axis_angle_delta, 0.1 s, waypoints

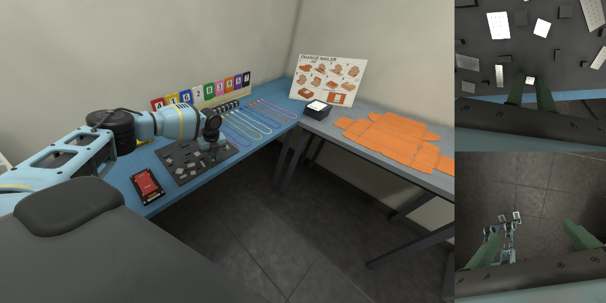R 335 -384 1142, 0 0 -100, 0 -100 0, 110. L 591 351 839, 0 0 -100, 77 -63 0, 22. Base. Head 29 43. Camera 154 40 1380, 64 35 -68, 48 -88 0

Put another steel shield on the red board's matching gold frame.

right position: 0.1 0.1 -0.1; rotation: 0.95 0.31 -0.05 0.2
left position: 0.0 0.1 0.0; rotation: 0.11 -0.24 -0.96 0.4
base: 0.0 0.0 0.0
head: -0.3 0.0
